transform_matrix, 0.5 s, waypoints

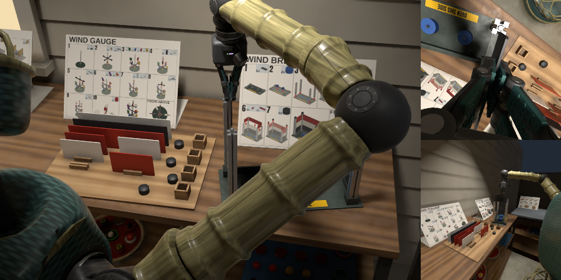R 665 -140 363, 0 1 -100, -50 87 1, 2. Base. Camera -322 -611 1040, 70 38 -61, 45 -89 -3
matrix: -0.865 -0.502 -0.002 0.665 -0.502 0.865 0.007 -0.140 -0.001 0.007 -1.000 0.363; gripper: 0.002
base: 0.000 0.000 0.000

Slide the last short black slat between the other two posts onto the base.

matrix: -0.865 -0.502 -0.002 0.666 -0.502 0.865 0.007 -0.140 -0.001 0.007 -1.000 0.351; gripper: 0.000
base: 0.001 0.000 -0.001
